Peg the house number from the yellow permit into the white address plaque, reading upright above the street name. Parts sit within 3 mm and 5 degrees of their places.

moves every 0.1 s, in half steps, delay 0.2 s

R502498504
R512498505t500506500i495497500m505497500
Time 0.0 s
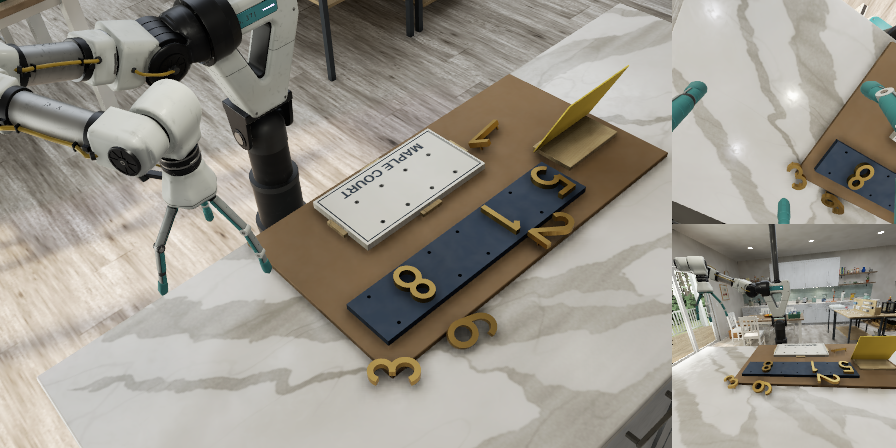C546 R430720449500600500576500565175t500404700i583548700m417548700e346640478

R530500506t500512500i490494500m510494500
R536500505t500512500i490494500m510494500
R527500506t500511500i491495500m509495500
Rt500511500i490495500m510495500
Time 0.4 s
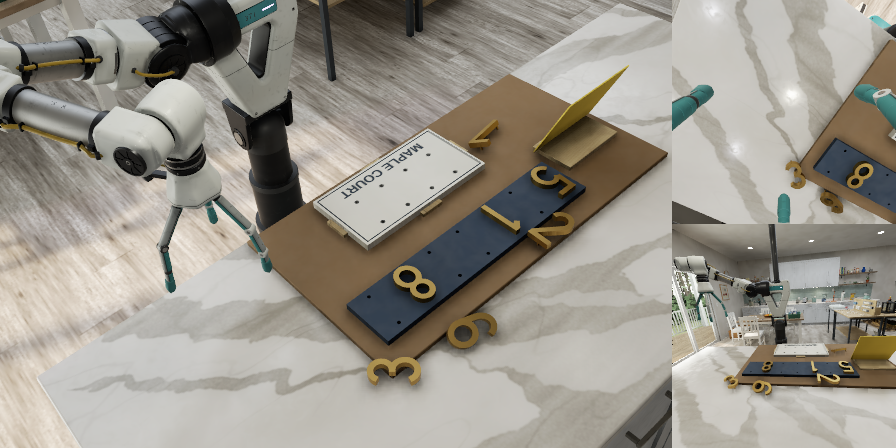C546 R434721450500600500576500565154t500417700i572542700m428542700e350637477

Rt500511500i491495500m509495500
Rt500511500i491495500m509495500
Rt500511500i491494500m509494500
Rt500511500i491494500m509494500
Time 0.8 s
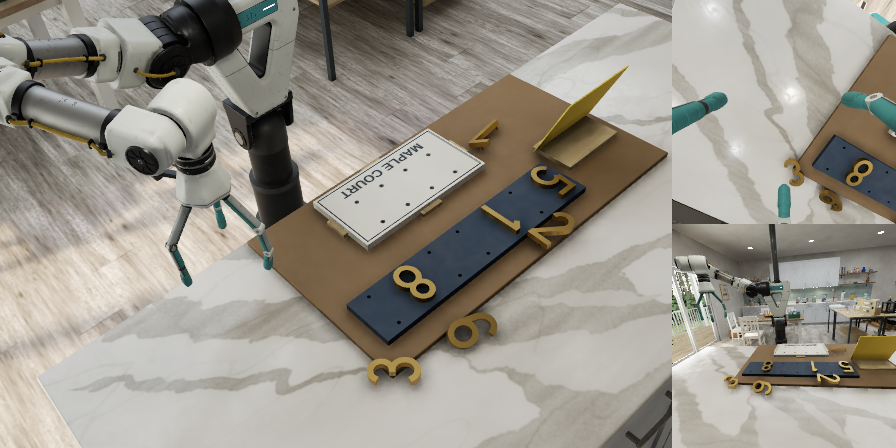C546 R435721450500600500576500565130t500430700i562536700m438536700e351637477

Rt500511500i490494500m510494500
R502496504t500511500i490495500m510495500
R502494507t500511500i490495500m510495500
Rt500512500i490494500m510494500
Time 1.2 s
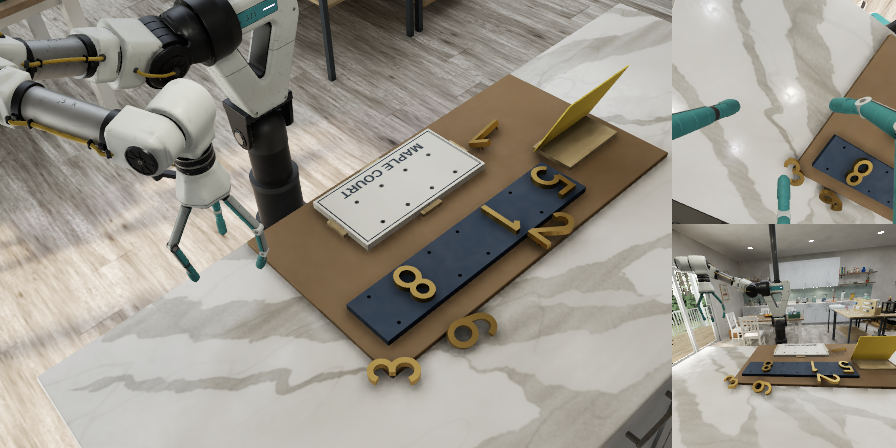C546 R435721450500600500576500565101t500444700i550529700m450529700e351637477

Rt500512500i490494500m510494500
Rt500512500i490494500m510494500
R500498503t500512500i490494500m510494500
Rt500512500i489494500m511494500
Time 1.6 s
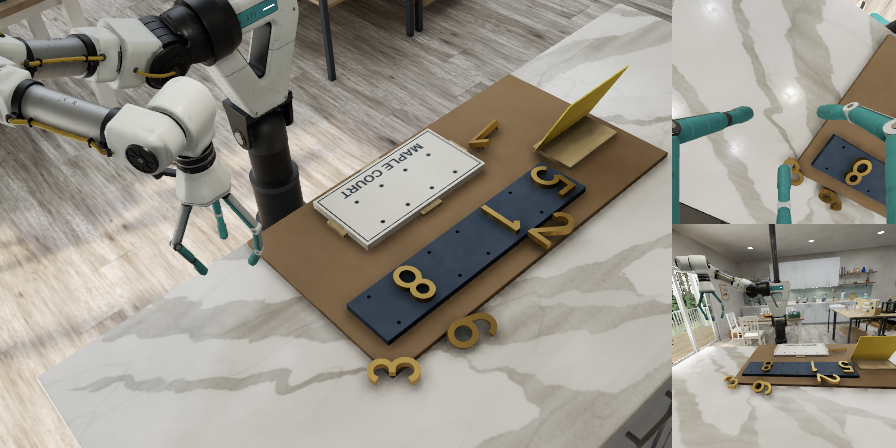C546 R435720450500600500576500565068t500462700i536521700m464521700e351636477

Rt500513500i489494500m511494500
Rt500506500i489494500m511494500
R499496501500502500500t500505500i495497500m505497500
R496496496500504497500t500502500
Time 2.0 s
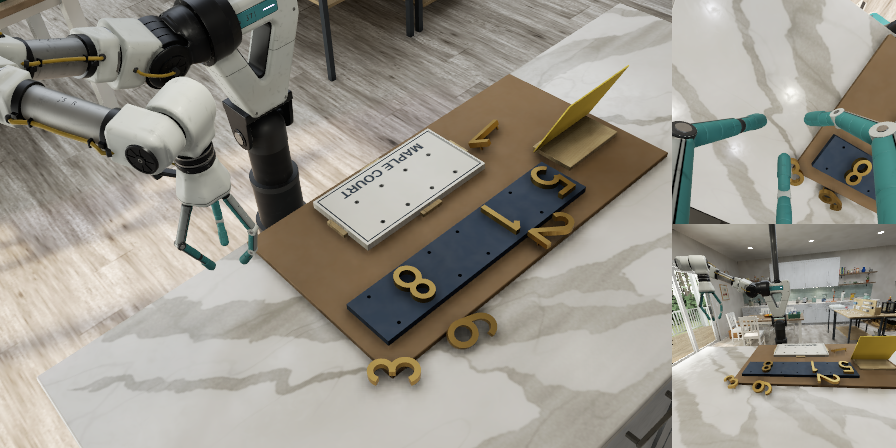C546 R435720450500600500576500565038t500475700i522513700m478513700e351636477

R490496491501508496500t500507498i494497498m506497498
R485496484504510493500t500501500i498499500m502499500
R481494480505514491500i499499500m501499500
R478496474505516488500e461544508
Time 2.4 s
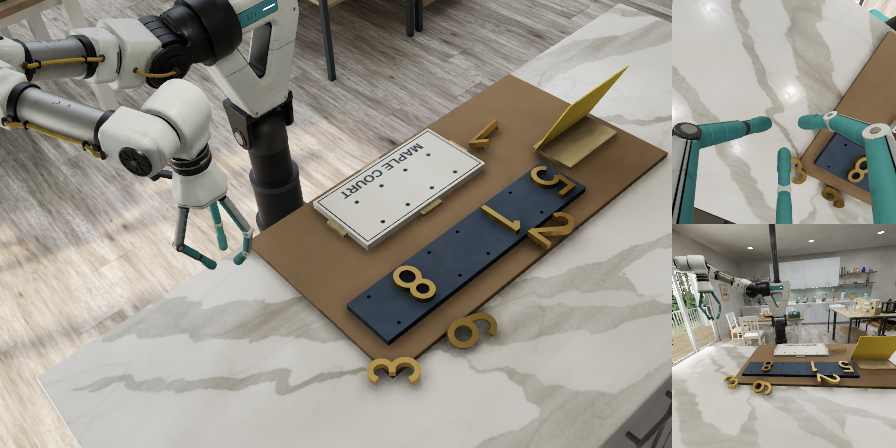C546 R433720448502600501578498562029t500480699i518511699m482511699e348639477

R473498470506520487500e457550509
R470502467509522484500e455562508
R469506466513522482500e454574506
R470512465515522481500e456584503
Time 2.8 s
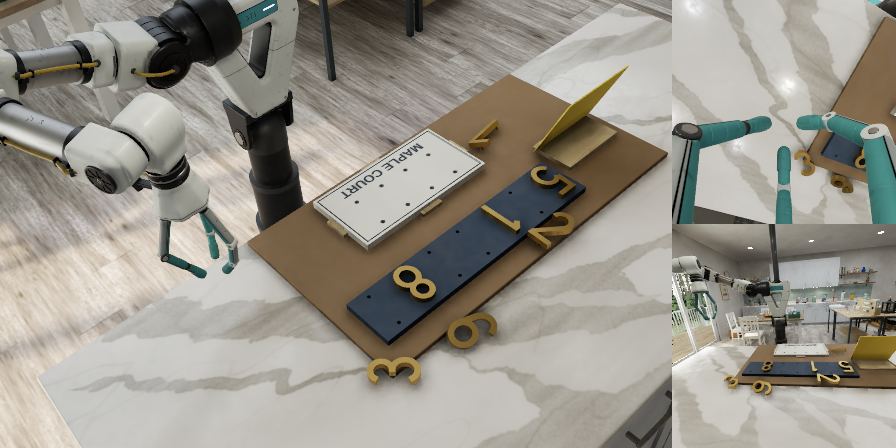C546 R429720442512599506585487551032t500478700i519511699m481511699e342646478

R473518464516524479500e459594503
R479526467517524478500e469602499
R489534471522522476500e477610495
R500540473524518476500e487616491
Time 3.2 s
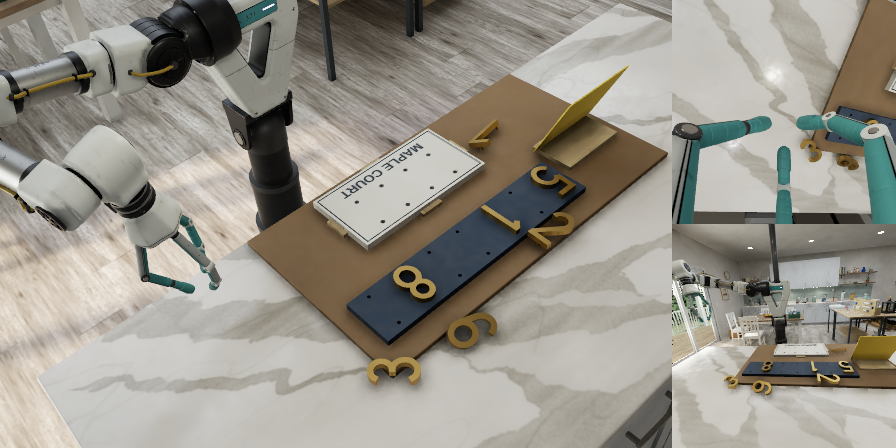C546 R425724436526596513588471537032t500478700i519511699m481511699e335661479

R515548478526516475500e505624483
R530552482529512475500e517624478
R549556488531508474500e536624473
R572552492531502474500e558622463
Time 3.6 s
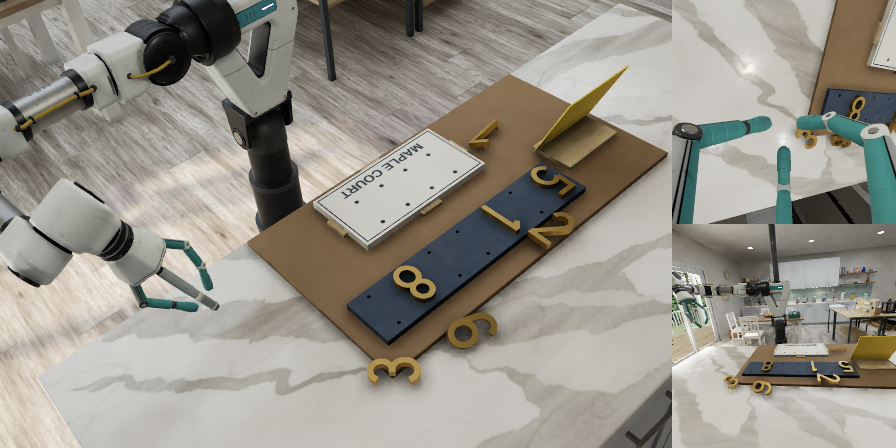C546 R427731433540588523586455524032t500478700i519511699m481511699e334681477

R593552498531498477500e576614458
R612548507530492479500e590598455
R627540515527488482500e607586451
R641530526525482485500e622570449
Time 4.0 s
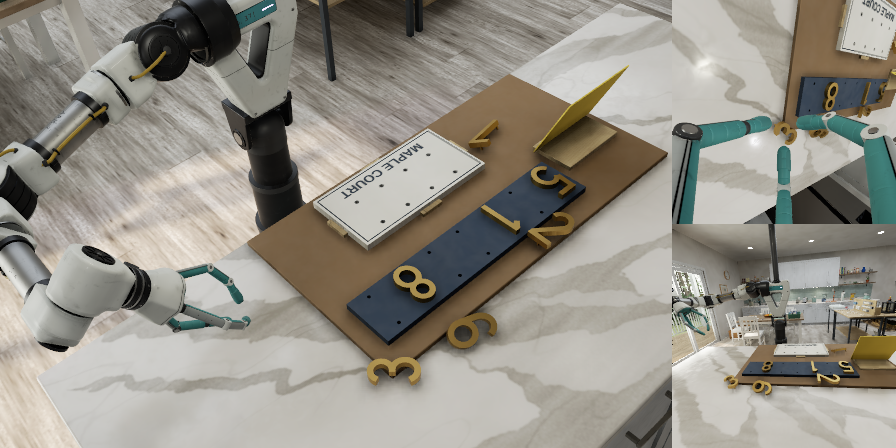C546 R442739433552575540578439514032t500478700i519511699m481511699e346701470

R652520532522478488500e636554448
R660510541518474492500e648536451
R665500547513470495500e658518454
R665490553508468500500e664498460
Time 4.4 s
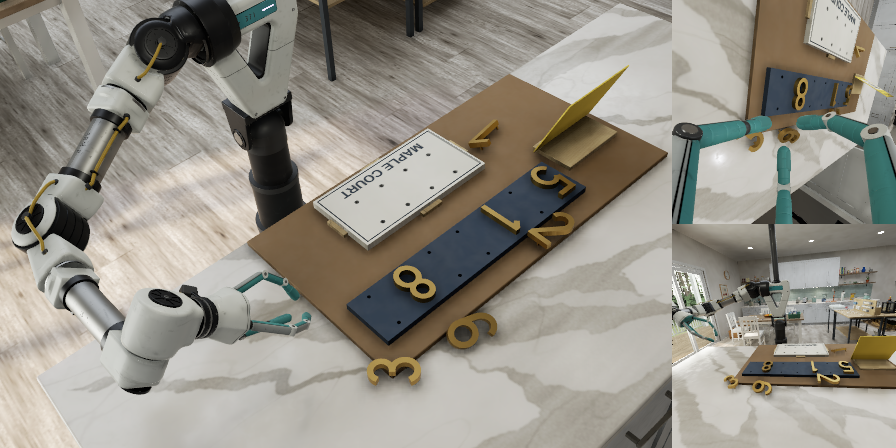C546 R468743438552564557571431514032t500478700i519511699m481511699e369712461

R661484560503468503500e667482465
R657482565497468506500e666462472
R649482568492468512500e662448485
R638486569487468515500e663434494
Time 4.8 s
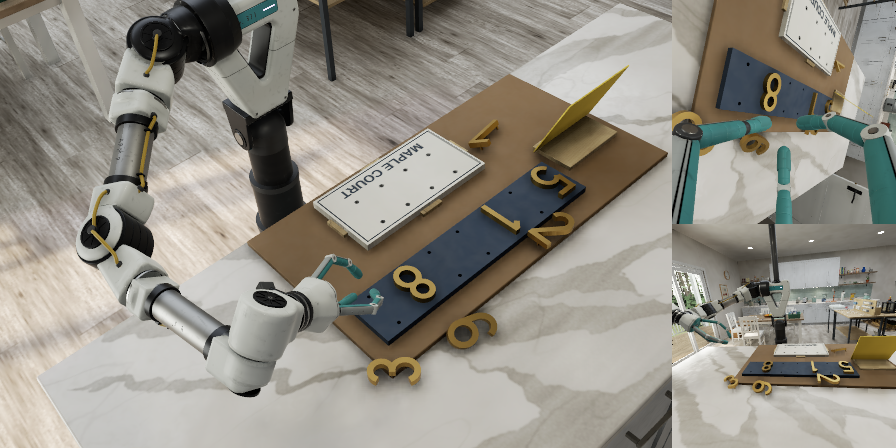C546 R499742450536563569568431527032t500478700i519511699m481511699e398710454

R625490565481470518500e655426505
R612494558477474519500e642422516
R597494548473478518500e631418522
R584492536470480518500e618422534
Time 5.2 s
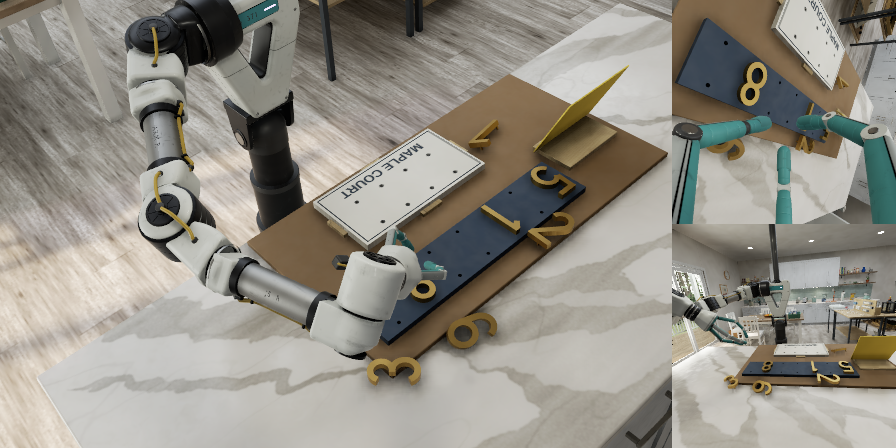C546 R519741460516572567568443546032t500478700i519511699m481511699e426698454

R570486524467484516500e604424535
R559482516465486514500e594428537
R551478506467488513500e584432541
R544472502467490513500e576434545
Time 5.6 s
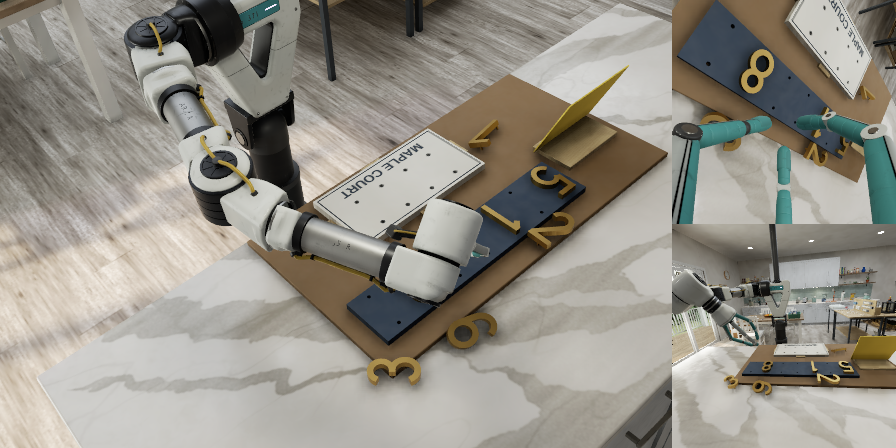C546 R530740463502585553567460562032t500478700i519511699m481511699e445685460

R538470497468492511500e563440544
R532466494469494507500e557444538
R528466493473494506500
R522468493476496505500
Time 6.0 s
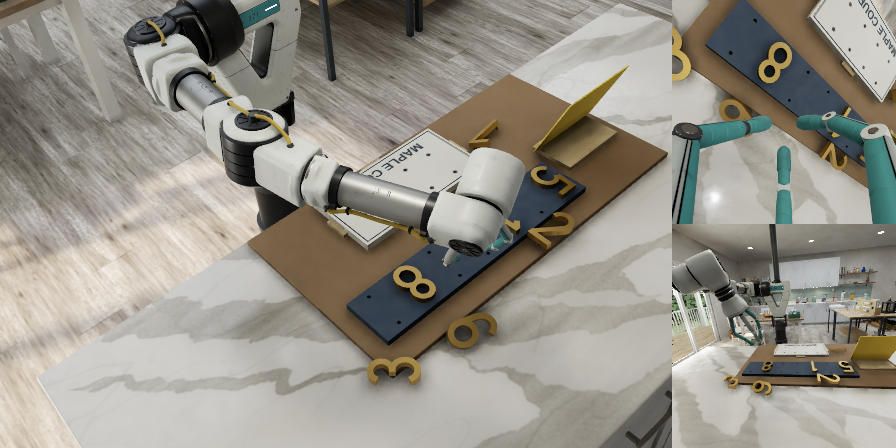C546 R537736461494593537566476571032t500478700i519511699m481511699e456674467

R517472494480498504500
R513478495485498502500
R508482497490498502500
R504488501493498502500
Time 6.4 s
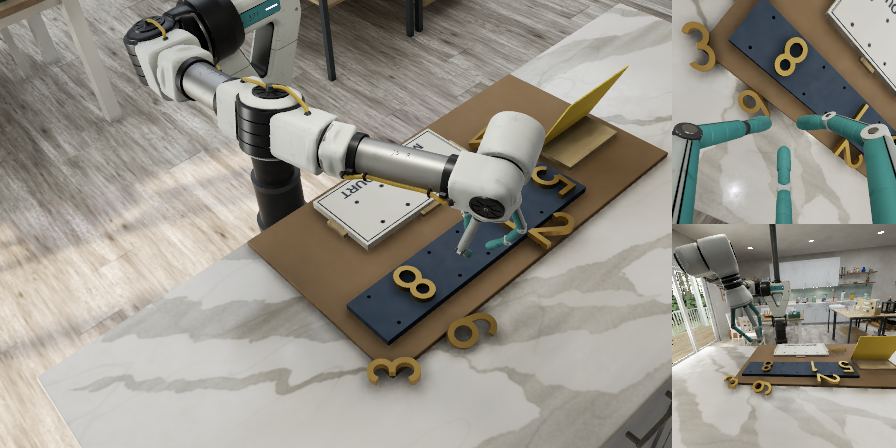C546 R539732458492596527565485574032t500478700i519511699m481511699e461668472

hold
hold
hold
hold
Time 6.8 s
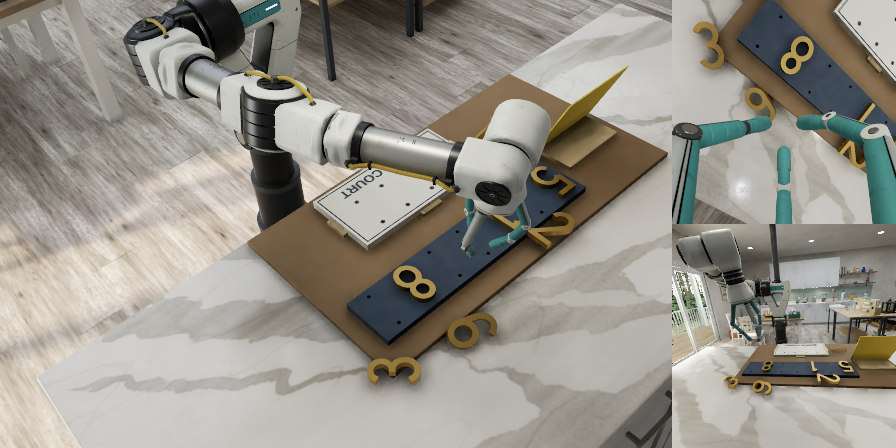C546 R540731458491597524565488575032t500478700i519511699m481511699e463667473

hold
hold
R497500506
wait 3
R499512504
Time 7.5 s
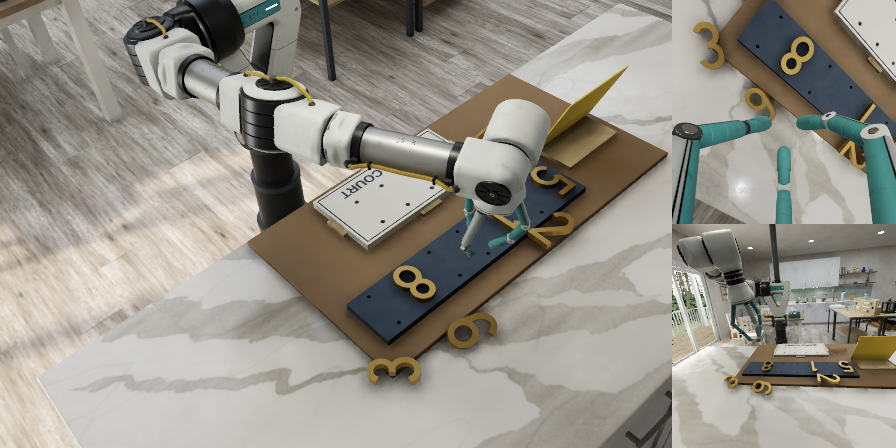C546 R540731458491597524565488575032t500478700i519511699m481511699e462667473

R499530504
R496560504500502500500
R496582504
R496598504
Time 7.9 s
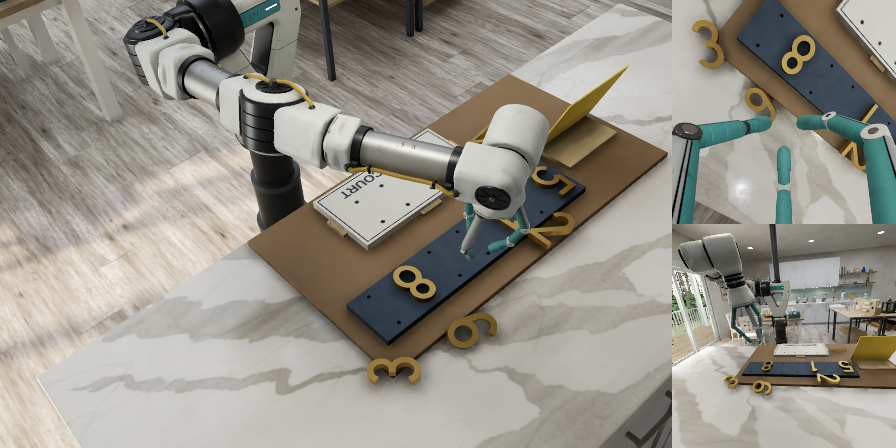C546 R540738458491597524565488575032t500478700i519511699m481511699e462669472

R496606504e498550496
R497608506
R497610506
R497610506
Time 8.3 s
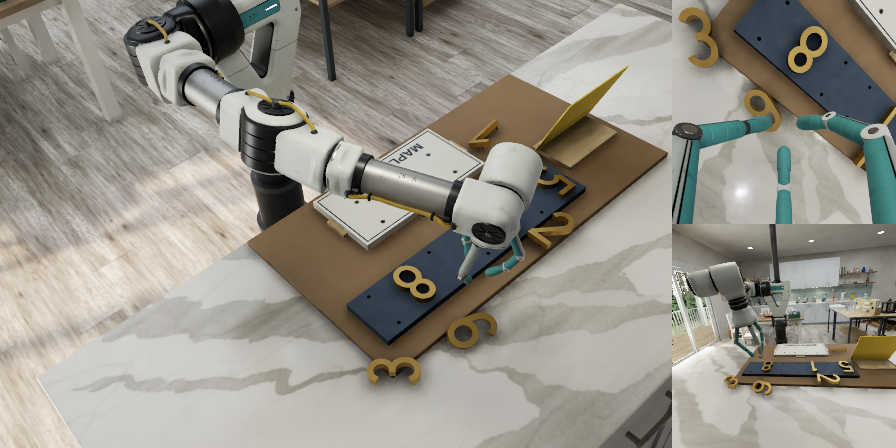C546 R539754458491597524566488575032t500478700i519511699m481511699e461677470

R496610504499502499500
R496608504
R495604506
R496592510
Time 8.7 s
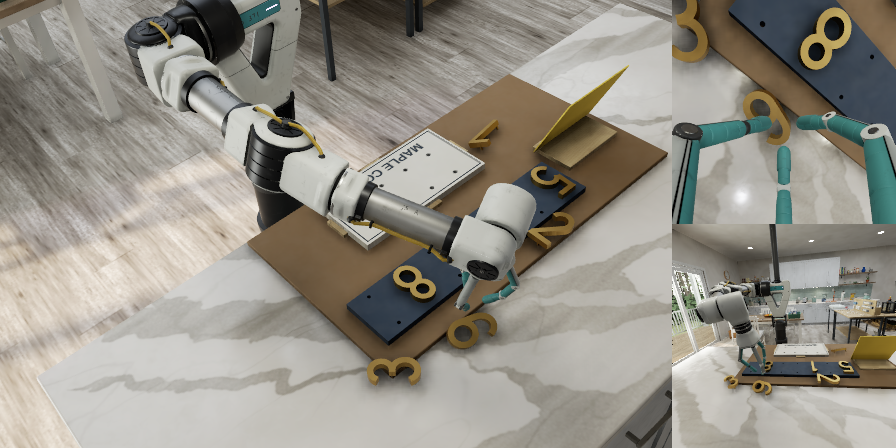C546 R539774458491597524566487574032t500478700i519511699m481511699e462688471

R495578514
R495556514
R495538512
R498520509
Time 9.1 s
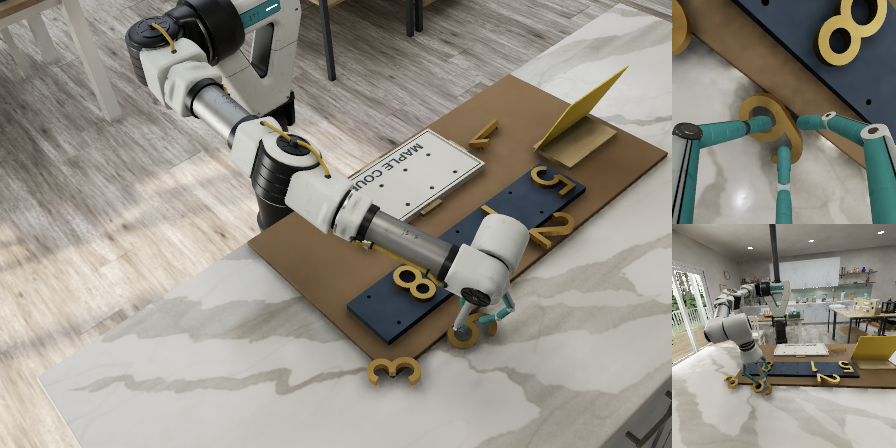C546 R538788460491597524566487574032t500478700i519511699m481511699e463696473

R497508506500500500500
hold
R499498504
hold
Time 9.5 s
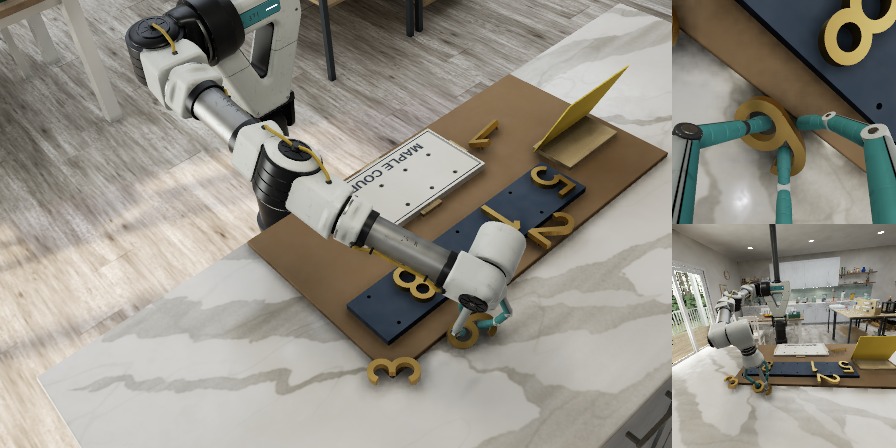C546 R538791460492597524566487574032t500478700i519511699m481511699e463698473

hold
Rt500506500i496498500m504498500
hold
Rt500506500i496498500m504498500
Rt500506500i496498500m504498500
Rt500506500i496497500m504498500
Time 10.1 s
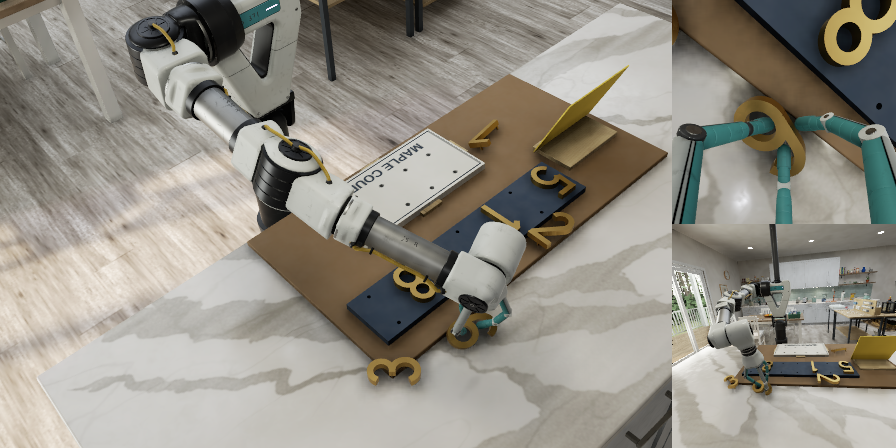C546 R538791460492597524566487574023t500483700i516509699m484509699e463698474

Rt500500499i500499500m504497500
Rt500505498i494496498m505496498
Rt500512495i486491494m512492495
Rt500519493i479488491m517489492
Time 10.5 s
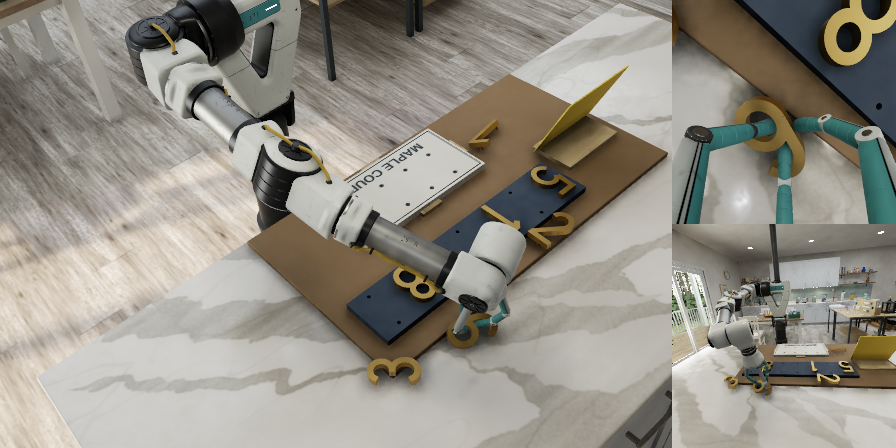C546 R538791460492597524566487574019t500485700i515509700m487508700e463698474

Ri480486491m518490492
R499488501
R499474501i481484492
R501450499
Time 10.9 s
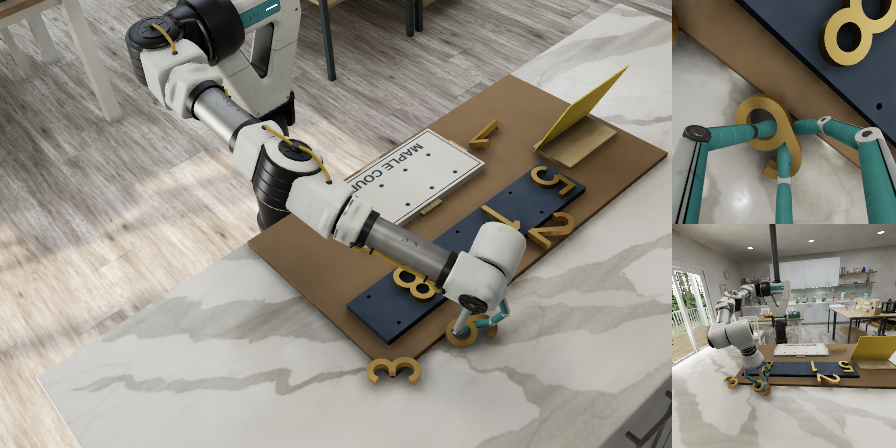C546 R538791460492597524566487574015t500488699i513510699m489507698e463698474

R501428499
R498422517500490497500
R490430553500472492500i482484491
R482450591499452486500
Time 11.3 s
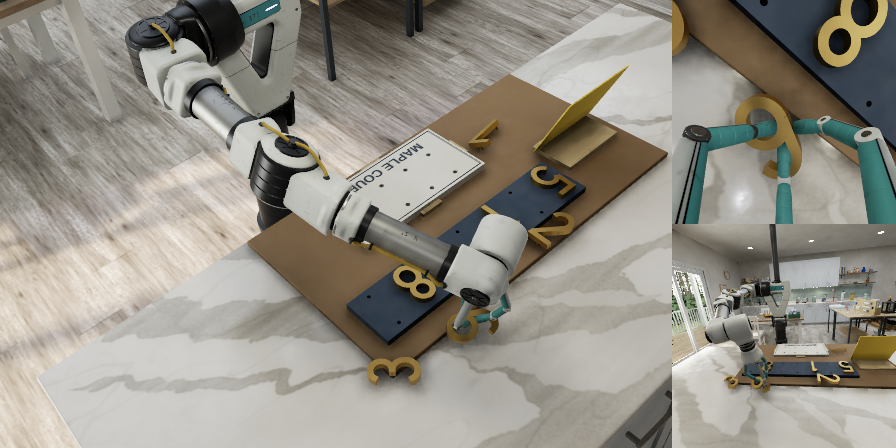C546 R538783460492597524566487574015t500488699i513509699m489507698e461692471

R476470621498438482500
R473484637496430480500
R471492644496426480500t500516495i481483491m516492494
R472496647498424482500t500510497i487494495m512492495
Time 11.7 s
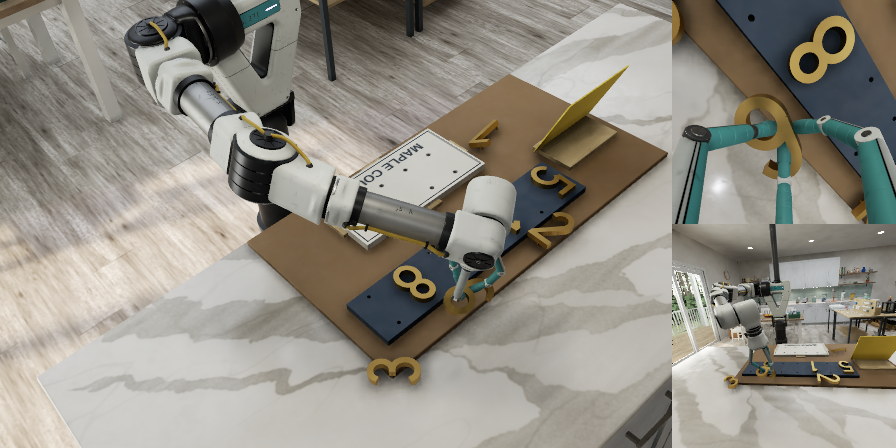C546 R536776474494598521541484590000t500495696i506503696m495503696e452683464

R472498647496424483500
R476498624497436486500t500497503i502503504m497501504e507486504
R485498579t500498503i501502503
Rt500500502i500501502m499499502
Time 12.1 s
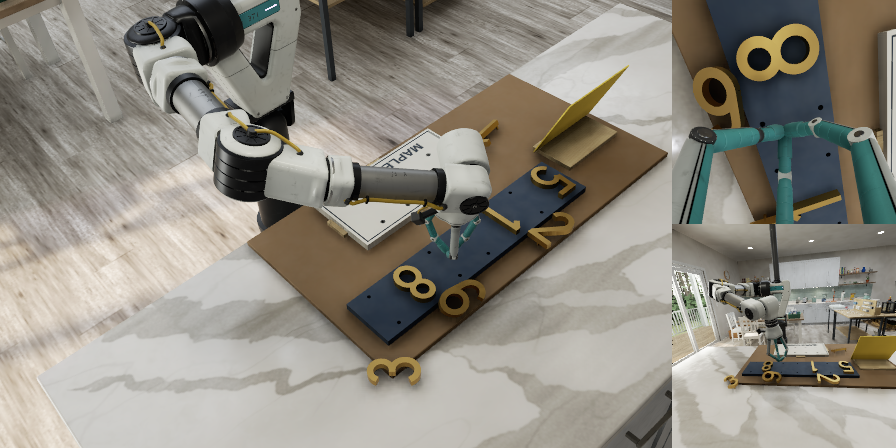C546 R531775499497599515496485599000t500495697i506502696m496503696e451680463

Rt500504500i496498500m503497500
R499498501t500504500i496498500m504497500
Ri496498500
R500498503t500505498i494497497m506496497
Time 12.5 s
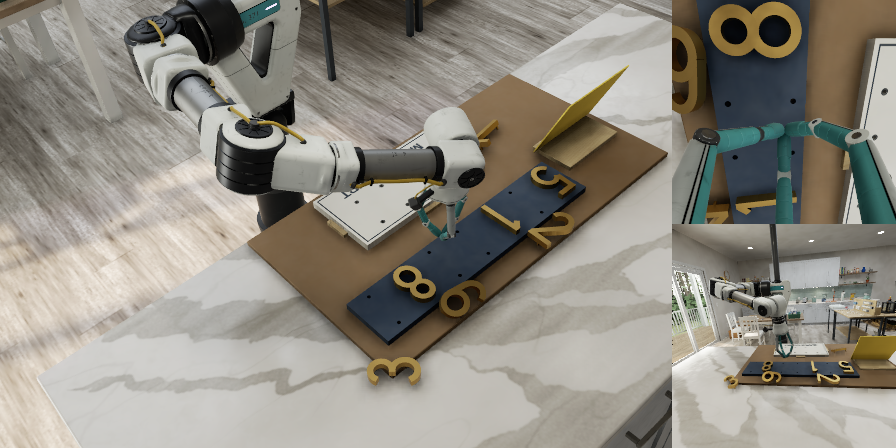C546 R530775505497599514484485598000t500494700i506503700m495503700e452679464

R503500494500506503500t500502498i497498497m503498497
R506502478503514506500t500493499i505503499m495503499
R513504453508528512500t500485500i512507500m488507500
R519506428512542519500t500484501i513507501m486508501
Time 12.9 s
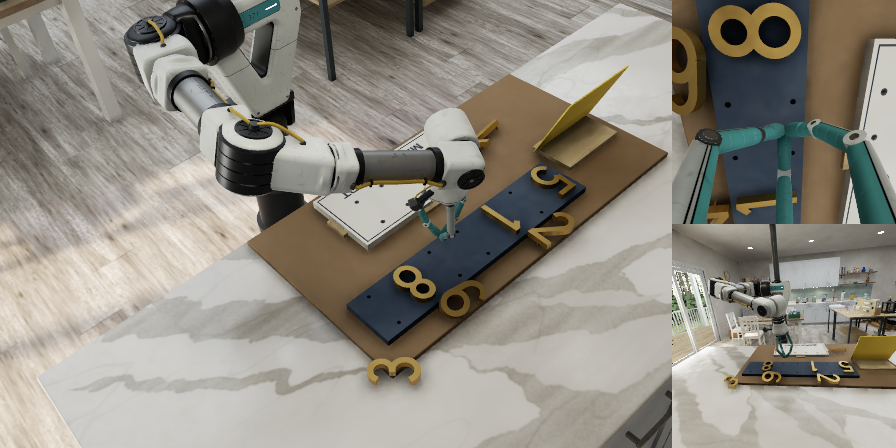C546 R530775504497599515486485598000t500494699i506503699m495503699e452680464

R525508407514554526500t500490500
R530508392514560532500i504502500m496502500
R529510394513560533500
R529508402509554532500
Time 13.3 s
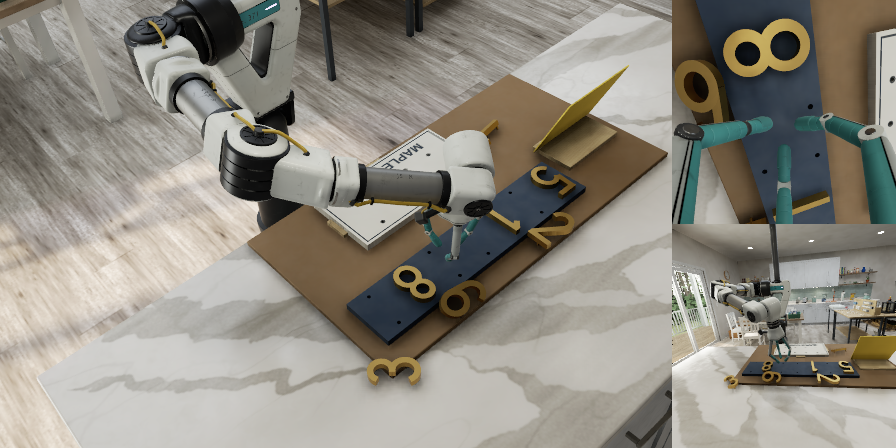C546 R533777492490597524514478597031t500478700i519511700m481511700e455686466

R523506421506544527500
R516504444502532521500
R508500467501520511500
hold
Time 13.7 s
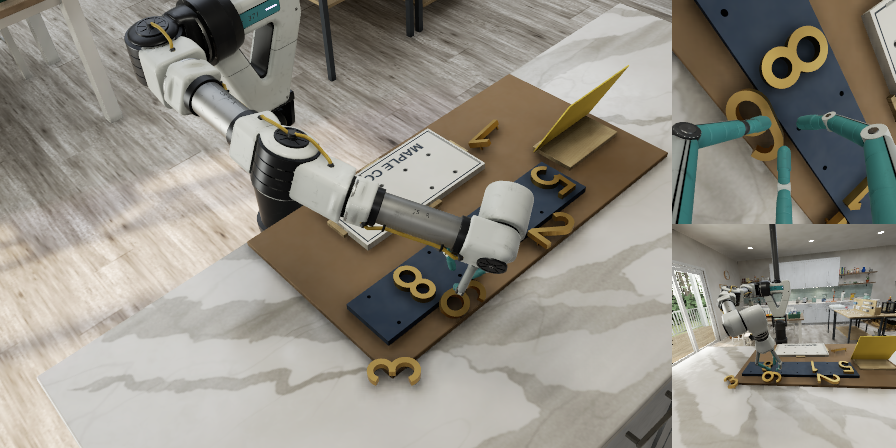C546 R537778476481592535546477586032t500477699i519511699m481511700e468694477

R500496497499504501500
hold
R497498503
hold
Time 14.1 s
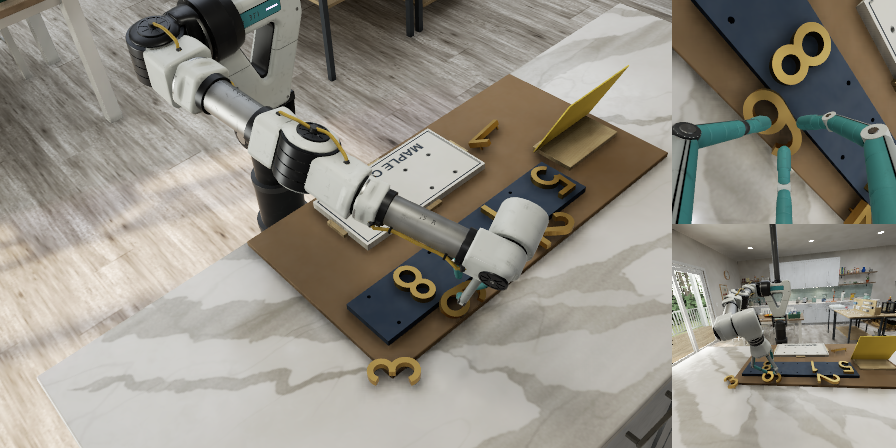C546 R538778473480591536553479582032t500477699i519511699m481511700e471696481

hold
hold
hold
R497496503
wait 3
R493508510
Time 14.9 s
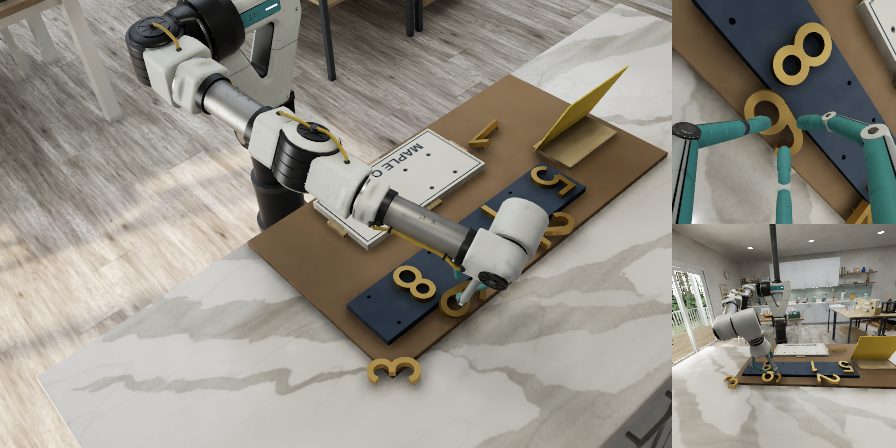C546 R538778472480591536553479582032t500477699i519511699m481511700e471695481

R491522516
R488536522
R487542523
R488538522
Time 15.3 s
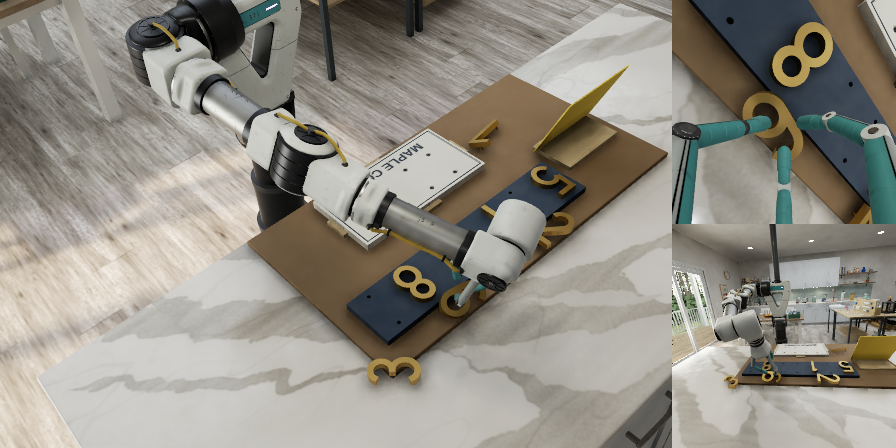C546 R536782474479591536553479582032t500477699i519511699m481511700e469697479

R490528517
R494516513
R498506509
hold
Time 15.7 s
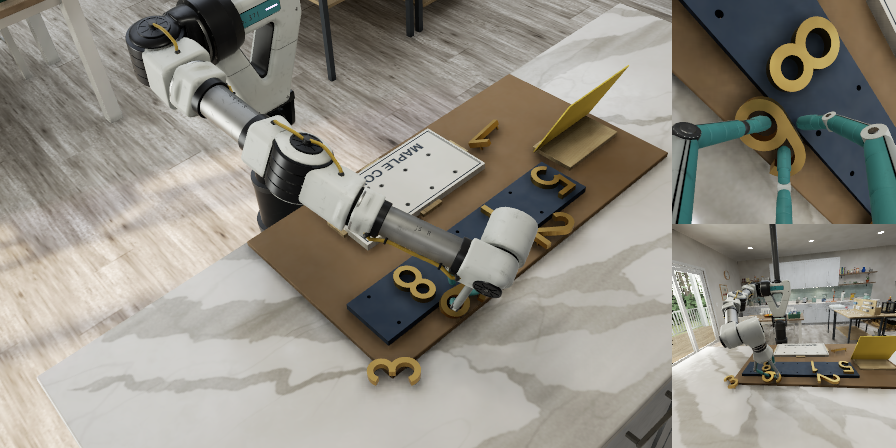C546 R535787477480591536553479582032t500477699i519511699m481511700e467699478

hold
hold
Rt500502500i498499500m503498500
Rt500504500i496498500m505497500
Rt500504500
